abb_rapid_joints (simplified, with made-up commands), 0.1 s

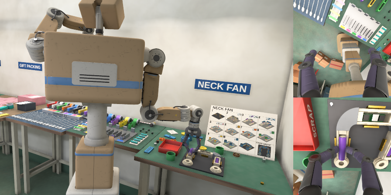R joints 2 -8 89 105 -10 -98 41, 49 -541 54, 0 0 -100, -51 -86 0, 12, tips 0 -14 145, 0 14 146. L joints 132 5 -112 85 -77 43 -104, 392 116 458, 0 0 -100, 0 -100 0, 126, tips 0 75 146, 0 -74 147. Torso joints 661. Base. Camera -1007 -120 558, 98 -13 -18, -12 -99 7
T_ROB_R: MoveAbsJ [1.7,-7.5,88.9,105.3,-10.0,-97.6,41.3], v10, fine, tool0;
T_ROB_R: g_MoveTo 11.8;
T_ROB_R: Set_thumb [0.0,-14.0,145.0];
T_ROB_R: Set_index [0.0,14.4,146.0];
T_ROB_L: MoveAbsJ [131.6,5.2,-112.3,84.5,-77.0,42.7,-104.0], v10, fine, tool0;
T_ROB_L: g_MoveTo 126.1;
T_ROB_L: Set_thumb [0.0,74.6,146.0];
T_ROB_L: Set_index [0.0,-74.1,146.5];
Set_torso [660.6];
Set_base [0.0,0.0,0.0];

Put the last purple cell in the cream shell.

T_ROB_R: MoveAbsJ [1.6,-7.5,88.8,104.9,-10.0,-97.2,41.3], v20, fine, tool0;
T_ROB_R: g_MoveTo 0.1;
T_ROB_R: Set_thumb [0.0,0.2,139.1];
T_ROB_R: Set_index [0.0,-6.0,137.4];
